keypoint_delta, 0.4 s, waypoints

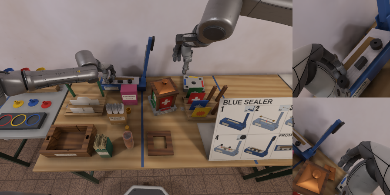R 136 331 445, 0 100 0, -15 0 99, 64, tips 12 11 134, 26 91 135, 7 91 136, -11 43 71. L -221 572 610, 0 100 -1, -34 -1 -94, 30, tips 15 -28 134, 26 -74 135, 7 -74 135, -11 -44 67. Base. Head 2 50. Camera 655, 0 77 64, 100 0 0

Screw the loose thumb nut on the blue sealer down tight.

R501500500500500496499500505t500499500i500500500m500500500r500500499 L501500500544501502456500503t500500500i500500500m500500500r500501503 B500500500 E501500
